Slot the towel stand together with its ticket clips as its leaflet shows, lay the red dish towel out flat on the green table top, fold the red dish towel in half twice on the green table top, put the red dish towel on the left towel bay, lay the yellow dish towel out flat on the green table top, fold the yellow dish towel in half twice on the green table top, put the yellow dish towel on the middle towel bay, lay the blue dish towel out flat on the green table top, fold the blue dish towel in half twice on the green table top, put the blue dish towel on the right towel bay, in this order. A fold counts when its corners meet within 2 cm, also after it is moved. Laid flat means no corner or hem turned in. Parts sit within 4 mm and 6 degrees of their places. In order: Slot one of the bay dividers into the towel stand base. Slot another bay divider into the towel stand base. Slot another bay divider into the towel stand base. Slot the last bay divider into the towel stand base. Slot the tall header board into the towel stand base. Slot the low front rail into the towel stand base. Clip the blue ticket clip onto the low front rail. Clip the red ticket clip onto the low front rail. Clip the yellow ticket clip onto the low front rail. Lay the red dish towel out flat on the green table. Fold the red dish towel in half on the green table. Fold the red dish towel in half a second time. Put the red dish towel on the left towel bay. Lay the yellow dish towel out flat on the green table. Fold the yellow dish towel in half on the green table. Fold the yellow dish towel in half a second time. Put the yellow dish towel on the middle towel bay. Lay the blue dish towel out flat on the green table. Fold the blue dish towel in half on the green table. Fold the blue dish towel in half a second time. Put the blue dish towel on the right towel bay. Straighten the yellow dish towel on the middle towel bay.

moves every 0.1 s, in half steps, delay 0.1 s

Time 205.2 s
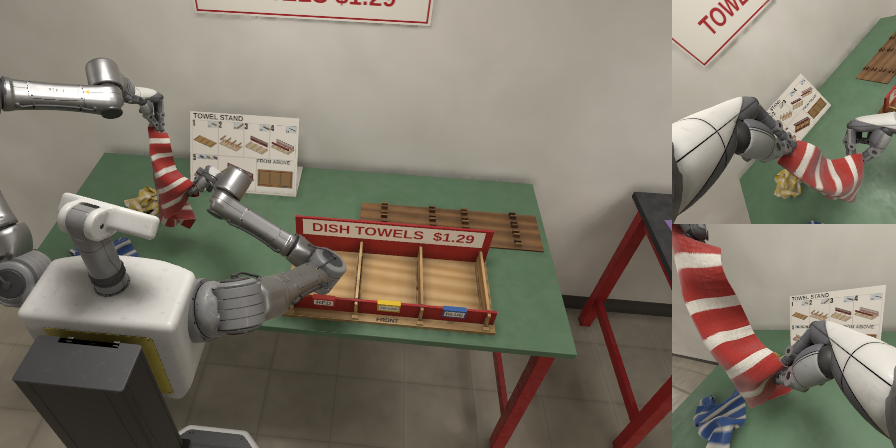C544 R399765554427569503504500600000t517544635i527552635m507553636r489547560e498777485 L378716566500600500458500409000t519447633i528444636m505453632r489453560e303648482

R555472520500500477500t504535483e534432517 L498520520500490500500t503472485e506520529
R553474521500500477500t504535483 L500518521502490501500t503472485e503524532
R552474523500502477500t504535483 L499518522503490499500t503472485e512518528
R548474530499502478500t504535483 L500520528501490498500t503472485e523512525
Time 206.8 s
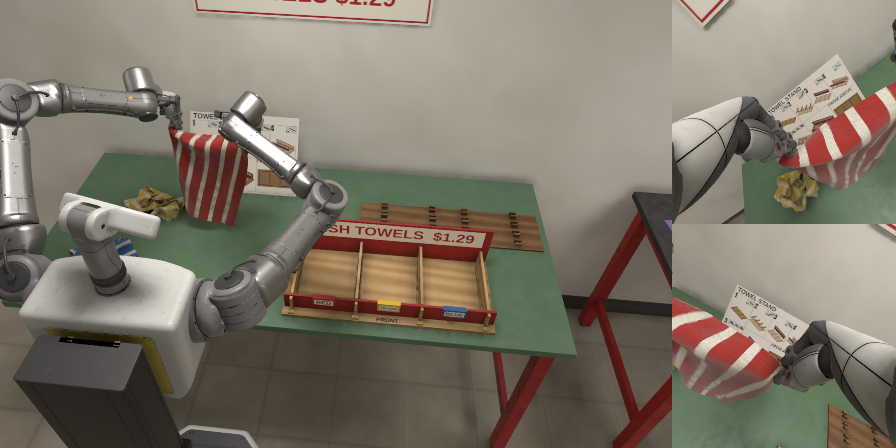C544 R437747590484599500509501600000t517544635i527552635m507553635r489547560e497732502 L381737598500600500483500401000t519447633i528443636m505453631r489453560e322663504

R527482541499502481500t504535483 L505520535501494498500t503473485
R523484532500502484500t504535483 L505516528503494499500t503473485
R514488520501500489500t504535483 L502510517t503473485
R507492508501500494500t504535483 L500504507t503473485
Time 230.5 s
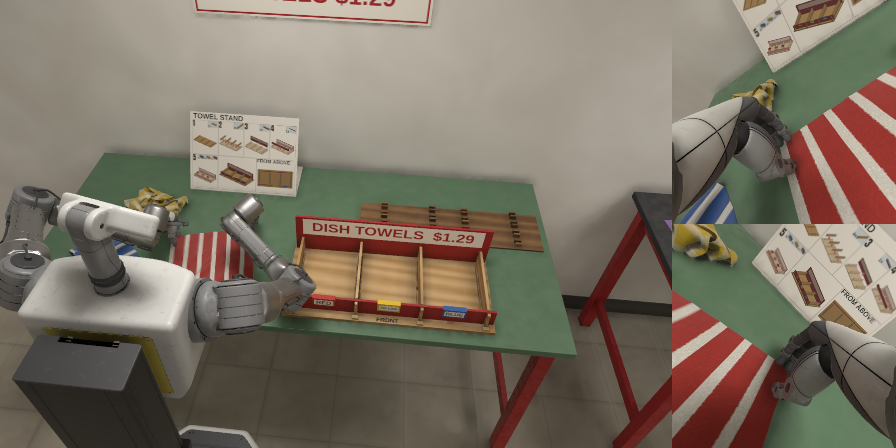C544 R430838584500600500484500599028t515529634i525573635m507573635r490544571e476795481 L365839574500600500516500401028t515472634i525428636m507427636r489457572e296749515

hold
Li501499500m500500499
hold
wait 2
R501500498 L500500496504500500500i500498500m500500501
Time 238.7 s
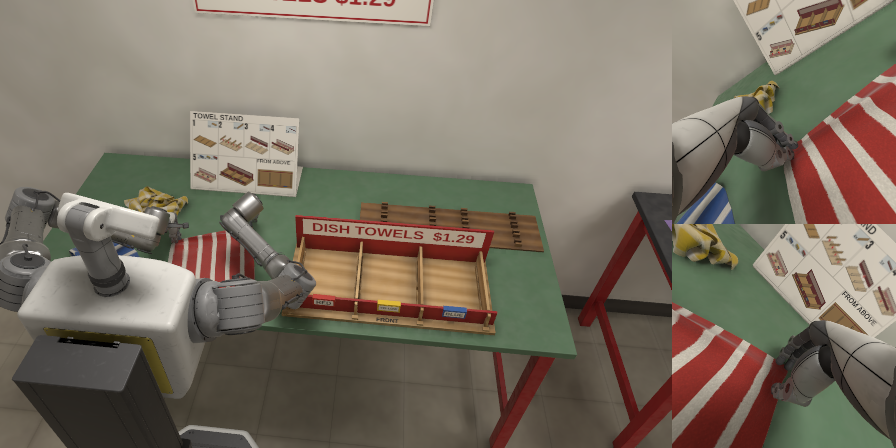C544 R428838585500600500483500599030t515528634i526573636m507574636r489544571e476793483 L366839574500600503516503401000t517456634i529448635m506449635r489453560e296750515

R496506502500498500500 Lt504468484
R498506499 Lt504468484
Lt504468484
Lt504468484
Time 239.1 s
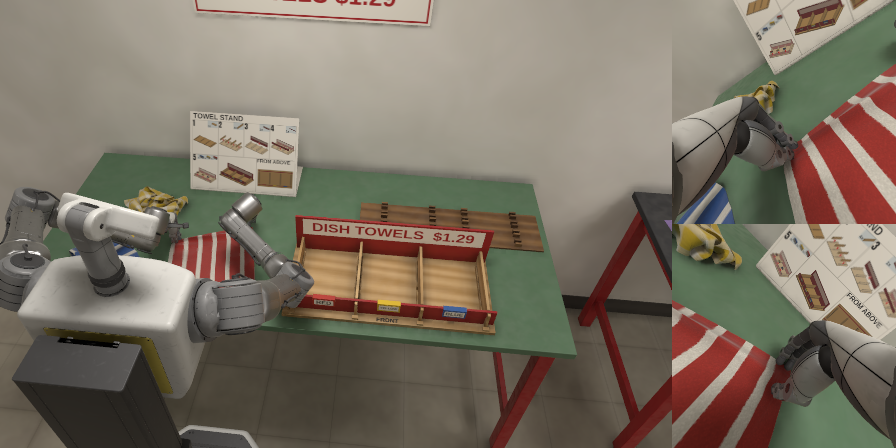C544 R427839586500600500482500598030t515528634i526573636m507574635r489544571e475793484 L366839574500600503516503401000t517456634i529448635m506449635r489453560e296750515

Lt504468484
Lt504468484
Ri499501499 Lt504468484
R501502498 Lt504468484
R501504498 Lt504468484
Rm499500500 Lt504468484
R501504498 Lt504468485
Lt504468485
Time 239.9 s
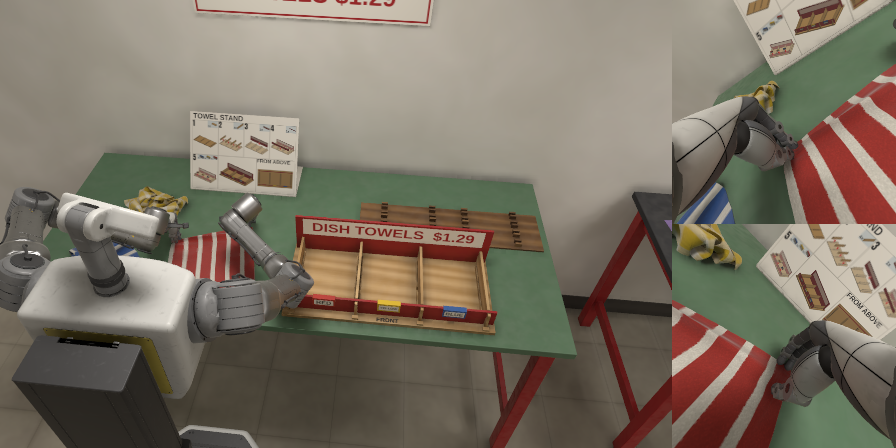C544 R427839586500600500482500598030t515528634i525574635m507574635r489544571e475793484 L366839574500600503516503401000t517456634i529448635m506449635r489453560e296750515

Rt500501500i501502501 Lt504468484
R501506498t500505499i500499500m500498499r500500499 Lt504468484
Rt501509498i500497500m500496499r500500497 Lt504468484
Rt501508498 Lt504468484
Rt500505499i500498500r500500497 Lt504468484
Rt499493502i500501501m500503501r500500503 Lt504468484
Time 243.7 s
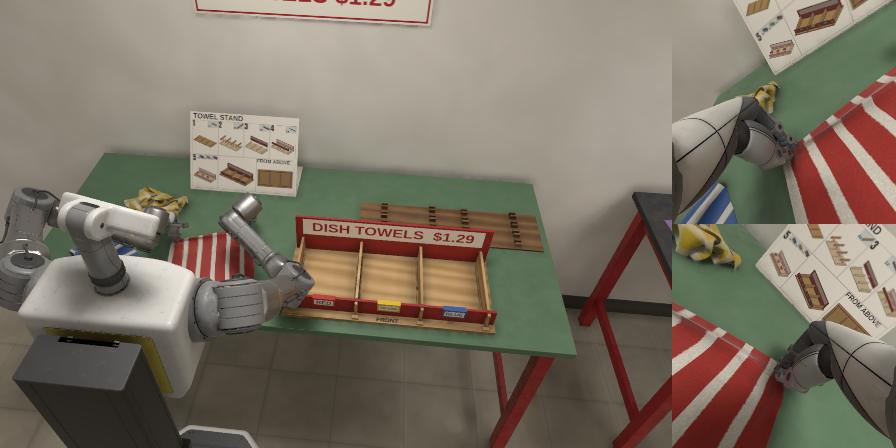C544 R427838586500600500482500598000t518548633i523557636m505540629r489546561e475793483 L365838574500600503515503401000t517456634i529448635m506449635r489453560e295750515

R501474491t503527486 L502476492t504468484
R501474491500502500500t503527486 L503476495t504468484e503480506
R500476493t503527486 L503478495497500501500t504468484
R500478493500502500500t501512495i501489495m501507502r500500501 L502478497t504468484
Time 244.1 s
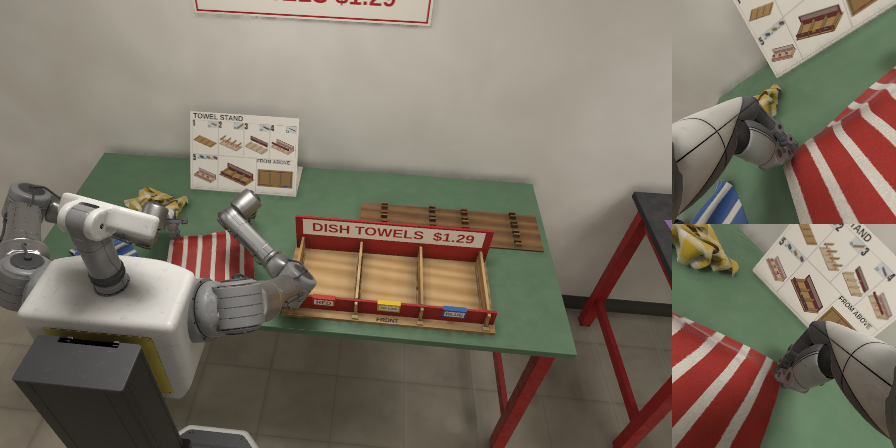C544 R428834585500600500484500599000t518548633i523557636m505540629r489547560e476793483 L366833573500600502515502401000t517456634i529448635m506449635r489453560e294746515

R500480493t501512495r500499502 L501480494497502501500t504468484
R499486495t503512495i500489496 L501486494t504468484
R500490496t503515492i496488495m500502501r500501498 L502492497t504468484
Rt501507497i497492497m500504503r500501497 L501496498t504468484
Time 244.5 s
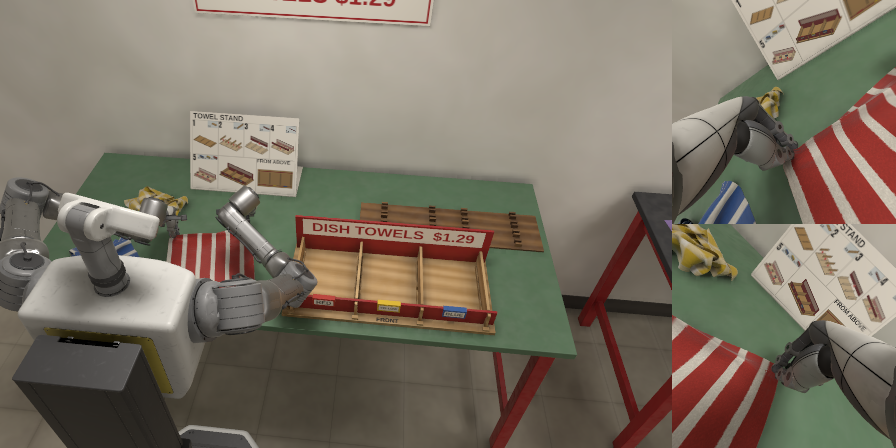C544 R427830584500600500484500599000t519550632i528557636m506544630r489546562e477792484 L366830572499600500515500401000t517456634i529448635m506449635r489453560e294743516

Rt500498500i498496499m500508505 Lt504468484
Rt499496501i499497499m500509505r501500500 Lt504468484
R501498498i499497499r500499503 Lt504468484
Rt499496500i499498499m500507503 Lt504468484
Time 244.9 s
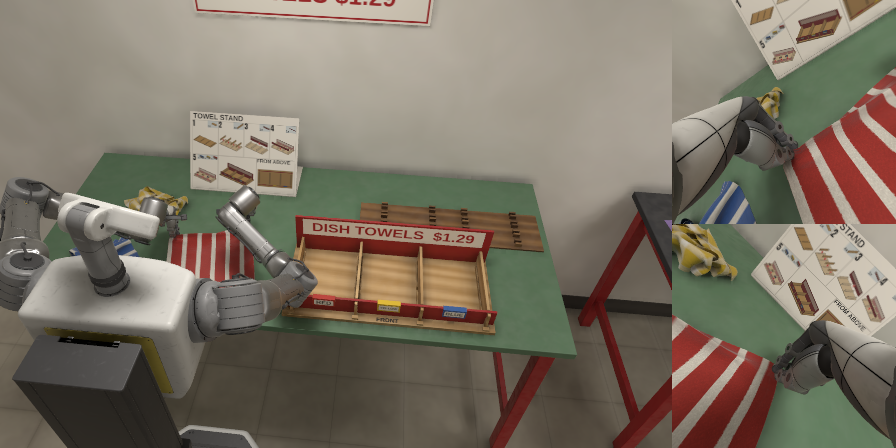C544 R427829584500600500484500599000t518548632i527557636m506548632r489547559e477792484 L366829572499600500515500401000t517456634i529448635m506449635r489453560e294743516

R501500498t498490501i501505501m500513504r500498505 Lt504468484
R500502500t497480501i501514501m501523504r500497507 Lt504468484
R498504499t496477501i502520500m501524502r500498509 Lt504468484
R498506499503498499500i500516500m501517500 Lt504468484
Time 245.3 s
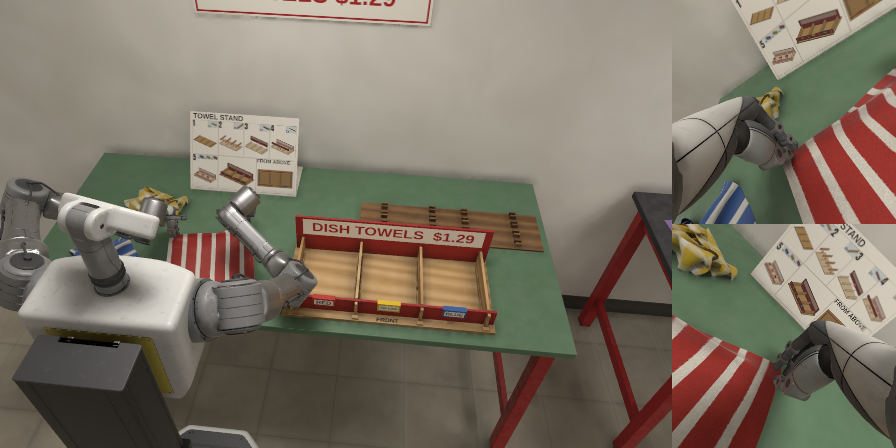C544 R427830584500600500484500599014t516535633i528565637m506565636r489544566e477792484 L366829572499600500515500401000t517456634i529448635m506449635r489453560e294743516

R500508500504498500500t499492500i498509499 Lt504468484
R500508500504498500500 Lt504468484
R500508500504496500500 Lt504468484
R497508501t500501501 Lt504468484
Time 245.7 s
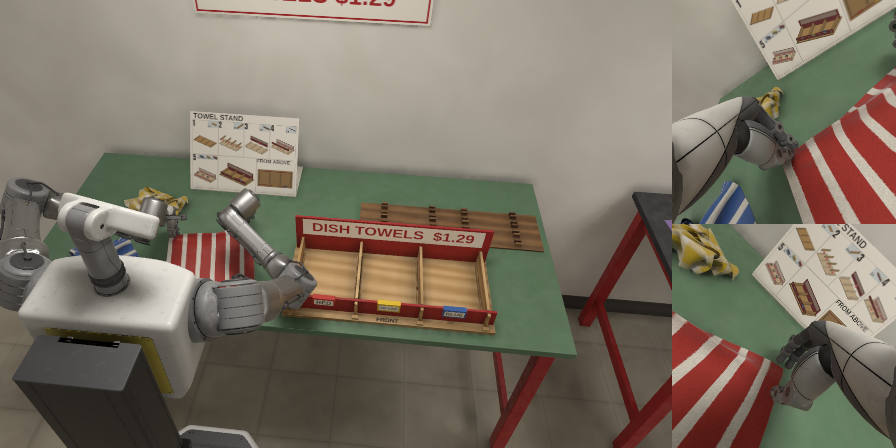C544 R427832584500600502483498599038t514523633i526577636m507577635r489543571e477793483 L366829572499600500515500401000t517456634i529448635m506449635r489453560e294743516

R499508502502498501500 Lt504468484
R497508501502498501500i500499500 Lt504468484
R498508499503498502500t500501500 Lt504468484
R500508500 Lt504468484
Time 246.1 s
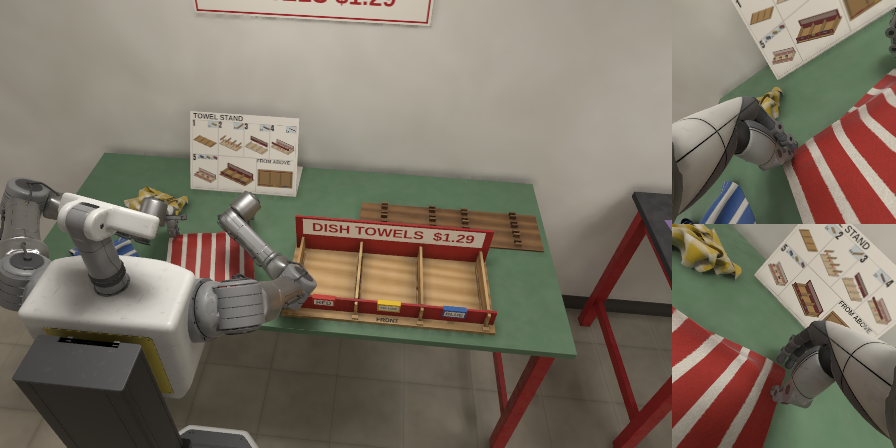C544 R426834585499600504481496598037t514524634i526577636m507577635r489543571e477794482 L366829572499600500515500401000t517456634i529448635m506449635r489453560e294743516

R501510498503498499500 Lt504468484
R499510497 Lt504468484
R501510498500500500500 Lt504468484
R501508498 Lt504468484
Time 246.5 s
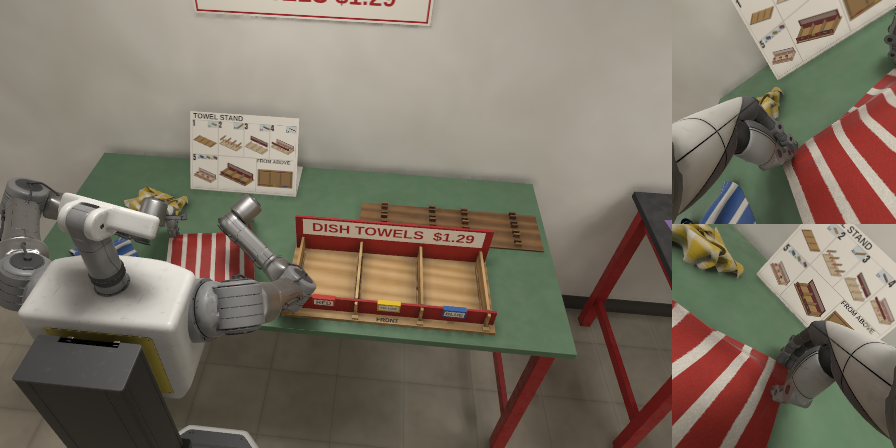C544 R426837585499600505480495598036t514525634i526576636m507577635r489543571e476795482 L366829572499600500515500401000t517456634i529448635m506449635r489453560e294743516

R501508498 Lt504468484
R501506498 Lt504468484
R501504498 Lt504468484
Lt504468484
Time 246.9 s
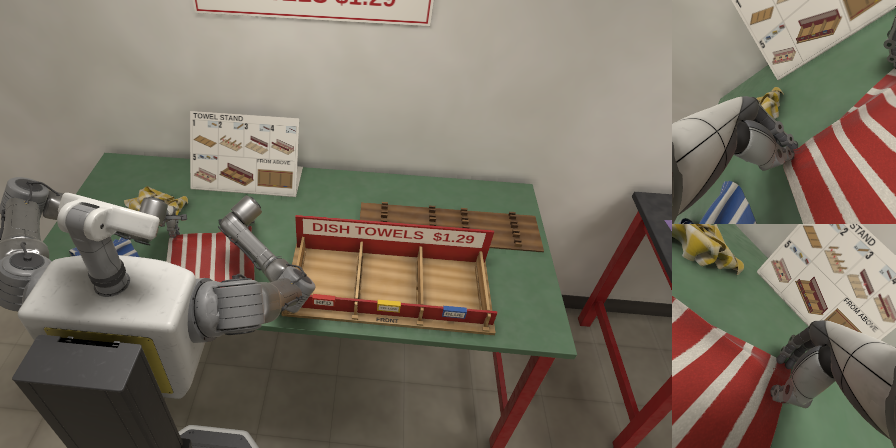C544 R426838585499600505480495598036t514525634i526576636m507577635r489543571e476795481 L366829572499600500515500401000t517456634i529448635m506449635r489453560e294743516

Lt504468484
Lt504468484
Lt504468484
Lt504468484
R502500497 Lt504468484
R502502497 Lt504468484
R501506498 Lt504468484
R501508498 Lt504468484
Lt504468484
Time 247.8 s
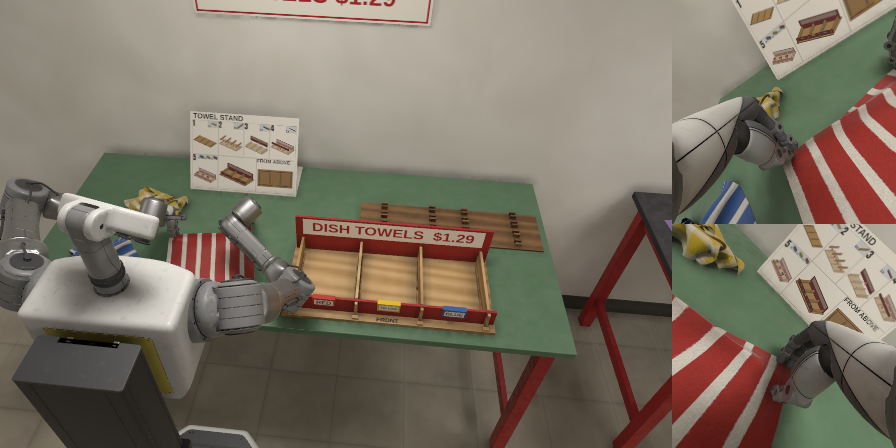C544 R426839585499600505480495598036t514525634i526576636m507577635r489543571e475795481 L366829572499600500515500401000t517456634i529448635m506449635r489453560e294743516

Lt504468484
Lt504468484
Rt500499501 Lt504468484
Lt504468484
Lt504468484
Lt504468484
Lt504468484
Lt504468484
Rt500502500i500495500m500497500 Lt504468484
R502506497t501505500i500493500m500495500 Lt504468484
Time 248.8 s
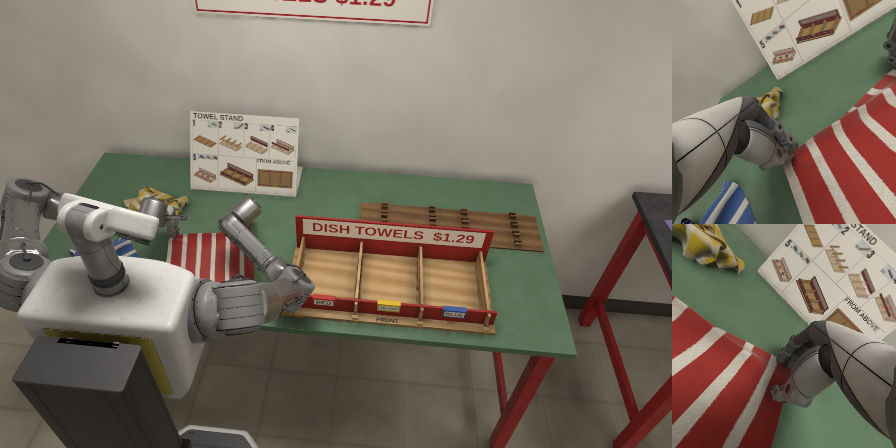C544 R426839585499600504480496598036t514525634i526576636m507577635r489543571e475795482 L366829572499600500515500401000t517456634i529448635m506449635r489453560e294743516

Ri500493500m500495500 Lt504468484
Rt501505500i500493500m500495500 Lt504468484
R501506498t501505500i500493500m500495500 Lt504468484
Rt501505500i500493499m500495500 Lt504468484
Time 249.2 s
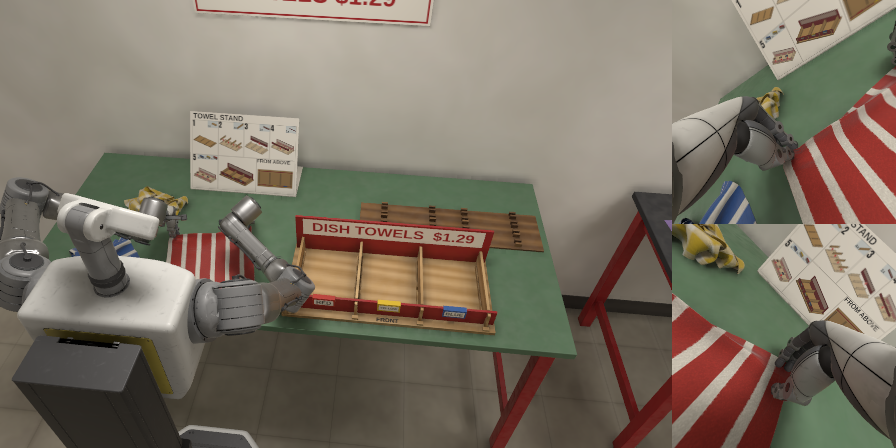C544 R426839585499600504480496598026t515528634i526569636m507572635r489543571e475795481 L366829572499600500515500401000t517456634i529448635m506449635r489453560e294743516

Rt501506500i500492499m500495500 Lt504468484
Rt501506500i500493500m500495500 Lt504468484
Rt501506500m500495500 Lt504468484
Rt501506500i499494500m500494500 Lt504468484
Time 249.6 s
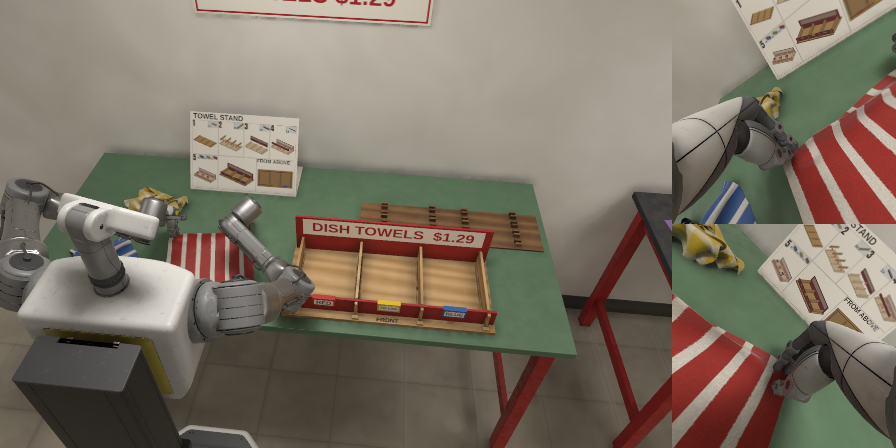C544 R426839585499600505480495598014t516532635i526560636m507565636r489543571e475795481 L366829572499600500515500401000t517456634i529448635m506449635r489453560e294743516

Rt501507500i499492499m500494500 Lt504468484
Rt501507499m500494499 Lt504468484
Rt501507500m500494500 Lt504468484
Rt501507500m500494500 Lt504468484
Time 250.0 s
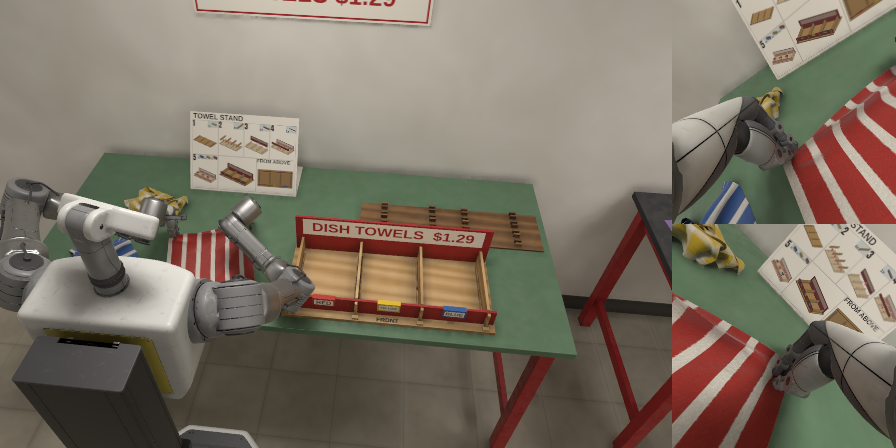C544 R426839585499600505480495598001t516538635i525552635m507558636r489543571e475795481 L366829572499600500515500401000t517456634i529448635m506449635r489453560e294743516

R501504498t501507500m500494500 Lt504468484
Rt501508499m500494499 Lt504468484
Rt502510499m500498499 Lt504468484
R502506497t502518494i498494498m499493496r500500498 Lt504468484
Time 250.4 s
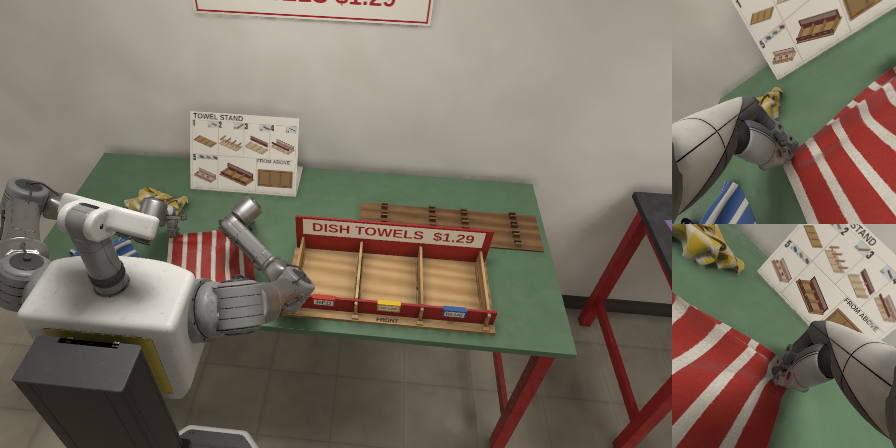C544 R426839586499600505480495598000t517542636i526553635m507553636r489543571e475795481 L366829572499600500515500401000t517456634i529448635m506449635r489453560e294743516

Rt504530487i496488495m498487492r500500497 Lt504468484
Rt505536481i494483492m498483490r500500497 Lt504468484
Rt504533483r500500497 Lt504468484
Rt504531484m498489493r500500497 Lt504468484
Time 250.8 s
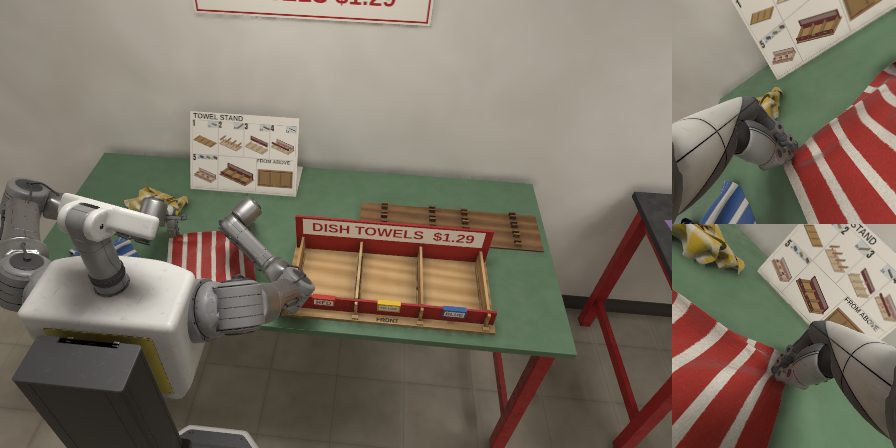C544 R426839585499600505480495598000t519550634i528555636m506545632r489544568e475795481 L366829572499600500515500401000t517456634i529448635m506449635r489453560e294743516

Rt503528485r500500497 Lt504468484
Rt503527485m500498499r500501497 Lt504468484
Rt503527485r500501497 Lt504468484
Rt503525487i492484493m500499500 Lt504468484
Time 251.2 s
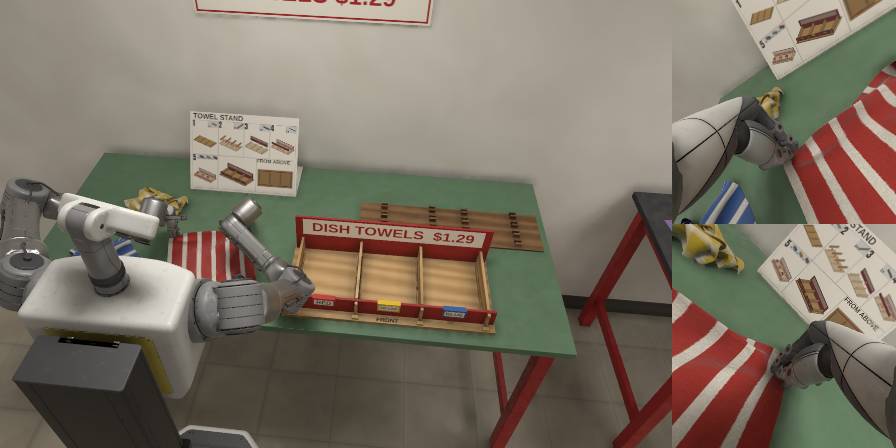C544 R426839585499600505480495598000t519552633i529555636m505539628r489544565e475796481 L366829572499600500515500401000t517456634i529448635m506449635r489453560e294743516

R501500498t500510494i495493497m501511504r500499501 Lt504468484
R501498498t497486501i498510500m502528507r500499506 Lt504468484
R501496498t496477501i498520499m502537506 Lt504468484
R501492498498500499500i498522499m501531506r500500506 Lt504468484
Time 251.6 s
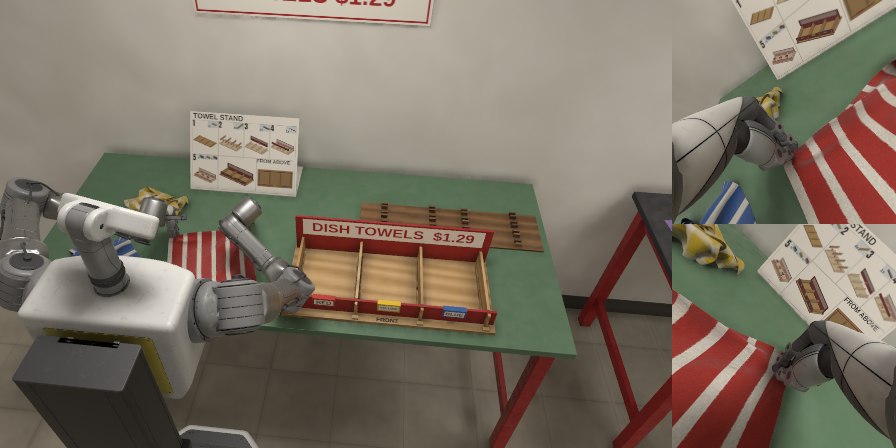C544 R426839585499600505480495598000t518549632i527560636m506553632r489543567e475795481 L366829572499600500515500401000t517456634i529448635m506449635r489453560e294743516

R500488500t497480501m500517501 Lt504468484
R500486500i500506500m500505500 Lt504468484
R500488500497498501500i501500500 Lt504468484
R501488503i500499500 Lt504468484
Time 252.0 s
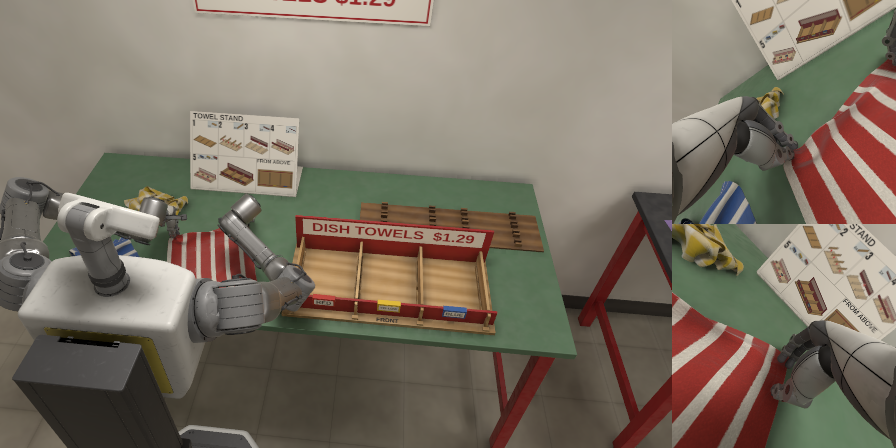C544 R426837586500600504480496598037t514525634i525579636m507578635r489543571e475795482 L366829572499600500515500401000t517456634i529448635m506449635r489453560e294743516

R501490505497500501500i500499500 Lt504468484
R500490507496500500500 Lt504468484
R498492508 Lt504468484
R499492506497500498500 Lt504468484
